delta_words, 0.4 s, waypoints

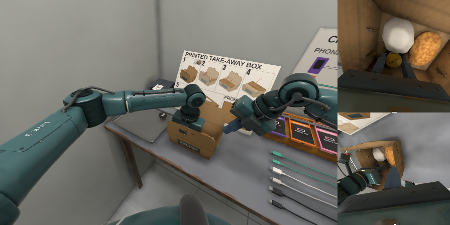R 198 334 307, -40 88 25, 76 47 -45, 0. L 65 438 351, -6 100 -1, 88 5 -48, 41. Base. Head 8 40. Camera 463, 0 64 76, 100 0 0

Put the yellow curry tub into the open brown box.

R right 0 L down 1 open 15 B500500500 E501500
